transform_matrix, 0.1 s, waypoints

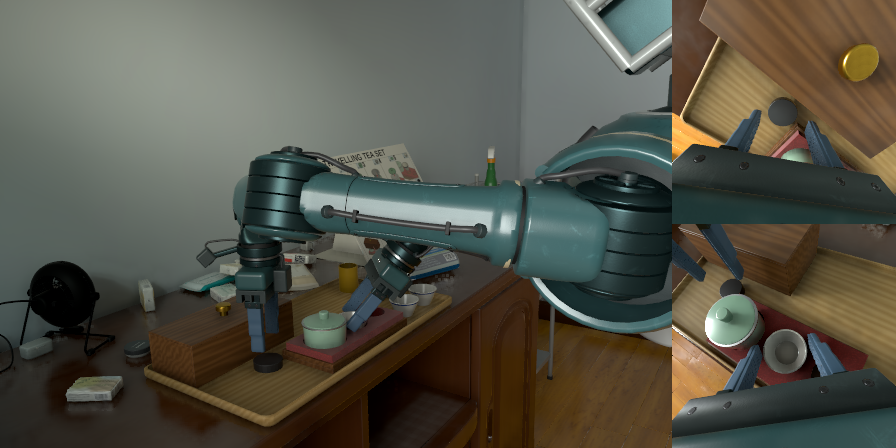R 513 -9 50, 49 42 -76, 65 -76 0, 65. L 570 151 60, 1 0 -100, 43 -90 0, 62. Base. Camera -59 784 438, 59 -78 -22, -80 -59 -4
right matrix: 0.583 0.646 0.492 0.513 0.493 -0.763 0.418 -0.009 0.646 -0.002 -0.764 0.050; gripper: 0.065
left matrix: 0.903 0.429 0.007 0.570 0.429 -0.903 0.004 0.151 0.008 -0.001 -1.000 0.060; gripper: 0.062
base: 0.000 0.000 0.000

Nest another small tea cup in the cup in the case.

right matrix: 0.582 0.646 0.495 0.512 0.492 -0.763 0.419 -0.010 0.648 0.000 -0.762 0.054; gripper: 0.066
left matrix: 0.907 0.422 0.008 0.570 0.422 -0.907 0.006 0.151 0.010 -0.002 -1.000 0.060
